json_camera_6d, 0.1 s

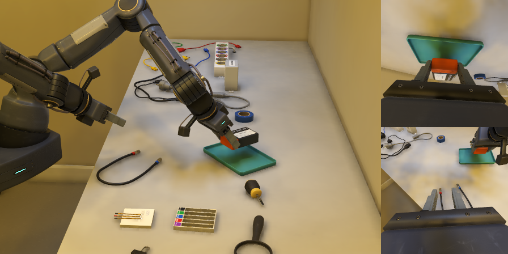R -203 -20 1699, 62 33 72, 65 31 -70, 34. L 106 36 1749, 49 61 63, -56 -34 76, 59. Camera 809, 0 -91 -40
{"right": {"position": [-0.203, -0.020, 1.699], "rotation": [0.450, -0.893, 0.020, 0.647, 0.310, -0.697], "gripper": 0.034}, "left": {"position": [0.106, 0.036, 1.749], "rotation": [-0.674, 0.718, -0.173, -0.555, -0.339, 0.759], "gripper": 0.059}}

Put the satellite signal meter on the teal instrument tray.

{"right": {"position": [-0.203, -0.020, 1.699], "rotation": [0.448, -0.894, 0.020, 0.647, 0.309, -0.697], "gripper": 0.034}, "left": {"position": [0.105, 0.052, 1.757], "rotation": [-0.673, 0.719, -0.171, -0.555, -0.339, 0.760], "gripper": 0.050}}
